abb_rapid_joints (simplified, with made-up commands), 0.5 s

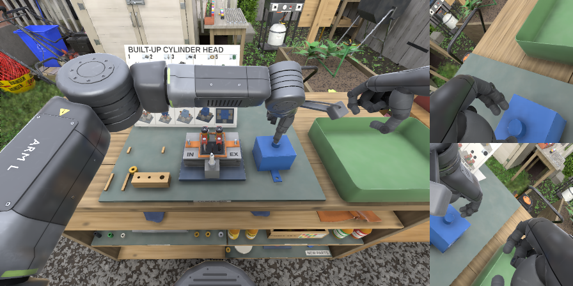R joints 134 81 -104 122 94 -78 27, 369 -329 247, 0 0 -100, 97 26 0, 19, tips 16 23 106, 17 71 107, 7 43 74, -10 40 66, -22 39 59. L joints 102 -5 -94 81 69 -67 63, 445 -194 136, -1 0 -100, -86 50 1, 38, tips 15 -21 124, 24 -73 125, 7 -74 126, -10 -40 66, -22 -39 60. Torso joints 276. Base. Head 0 45. Camera 70 -5 499, 68 0 -73, 0 -100 0
T_ROB_R: MoveAbsJ [134.5,81.2,-103.7,121.6,93.8,-77.8,26.9], v10, fine, tool0;
T_ROB_R: g_MoveTo 19.1;
T_ROB_R: Set_thumb [16.3,22.9,106.5];
T_ROB_R: Set_index [16.8,70.7,107.5];
T_ROB_R: Set_middle [6.6,43.3,73.8];
T_ROB_R: Set_ring [-9.8,40.2,65.7];
T_ROB_R: Set_little [-21.6,39.3,59.4];
T_ROB_L: MoveAbsJ [102.3,-4.8,-94.0,81.4,69.0,-67.1,63.1], v10, fine, tool0;
T_ROB_L: g_MoveTo 37.7;
T_ROB_L: Set_thumb [15.2,-20.6,124.2];
T_ROB_L: Set_index [23.7,-73.0,125.4];
T_ROB_L: Set_middle [6.6,-73.6,125.6];
T_ROB_L: Set_ring [-10.0,-40.1,66.0];
T_ROB_L: Set_little [-21.5,-39.2,59.5];
Set_torso [276.3];
Set_base [0.0,0.0,0.0];
Set_head [0.0,45.1];

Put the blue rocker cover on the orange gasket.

T_ROB_R: MoveAbsJ [135.1,81.2,-103.5,121.3,94.3,-78.4,26.8], v10, fine, tool0;
T_ROB_R: g_MoveTo 19.5;
T_ROB_R: Set_index [16.6,71.0,108.2];
T_ROB_R: Set_middle [6.6,43.3,73.9];
T_ROB_R: Set_ring [-9.7,40.3,65.6];
T_ROB_R: Set_little [-21.2,39.1,59.5];
T_ROB_L: MoveAbsJ [101.8,-4.7,-93.3,81.9,67.8,-67.8,63.4], v20, fine, tool0;
T_ROB_L: g_MoveTo 37.8;
T_ROB_L: Set_thumb [15.3,-20.4,124.2];
T_ROB_L: Set_middle [6.6,-73.1,125.5];
T_ROB_L: Set_ring [-10.1,-39.9,65.8];
T_ROB_L: Set_little [-21.3,-38.6,59.5];
Set_torso [271.1];
Set_base [0.1,0.0,0.0];
